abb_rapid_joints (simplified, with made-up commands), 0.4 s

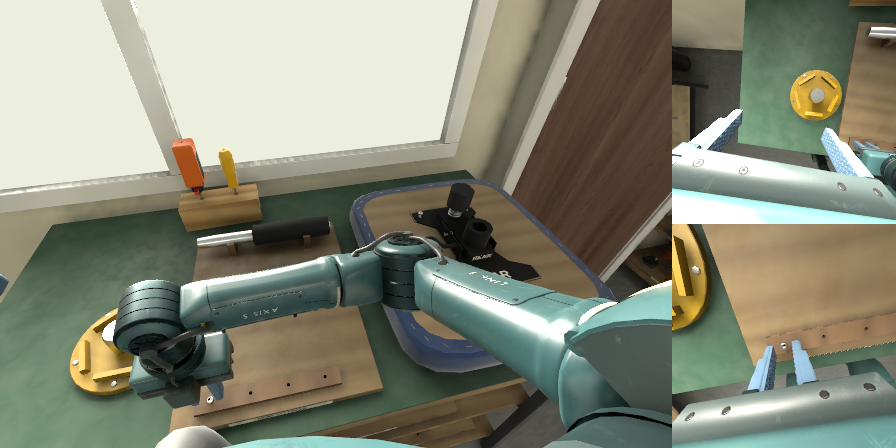R joints 59 3 -82 93 -122 97 96, 353 74 50, 1 0 -100, -16 -99 0, 24. L joints 92 61 -77 111 -99 97 31, 474 291 278, 29 8 -95, -29 -94 -17, 110. Torso joints 417. Base. Head -23 42. Camera 107 -33 552, 69 -29 -66, -39 -92 0
T_ROB_R: MoveAbsJ [58.5,2.5,-82.2,93.1,-121.8,97.1,95.7], v10, fine, tool0;
T_ROB_R: g_MoveTo 23.5;
T_ROB_L: MoveAbsJ [92.4,60.7,-76.8,111.5,-99.4,96.6,30.8], v10, fine, tool0;
T_ROB_L: g_MoveTo 110.0;
Set_torso [416.6];
Set_base [0.0,0.0,0.0];
Set_head [-22.8,41.6];

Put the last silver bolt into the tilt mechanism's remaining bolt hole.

T_ROB_R: MoveAbsJ [57.4,2.5,-83.4,91.9,-123.0,95.4,95.2], v40, fine, tool0;
